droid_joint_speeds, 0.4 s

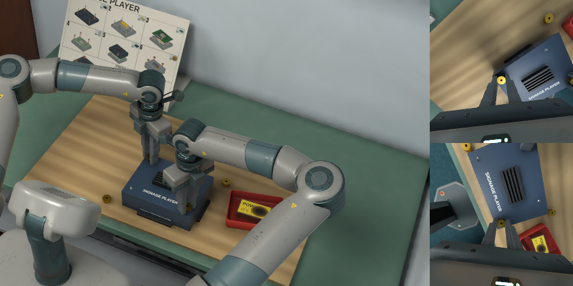R joints 113 28 -103 116 -73 80 22, 501 -80 891, 0 0 -100, 89 -45 0, 22. L joints 107 24 -101 95 -75 86 43, 615 86 890, 0 0 -100, -43 -90 0, 22. Torso joints 541. Base. Camera -455 -482 2214, 65 23 -72, 40 -91 7

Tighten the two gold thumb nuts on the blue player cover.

[0.15, -0.04, -0.19, 0.00, 0.08, -0.17, 1.67, 0.90, -0.09, 0.02, 0.14, 0.01, -0.08, 0.10, -1.69, 0.90, -0.001, 0.000, 0.000, 0.000]
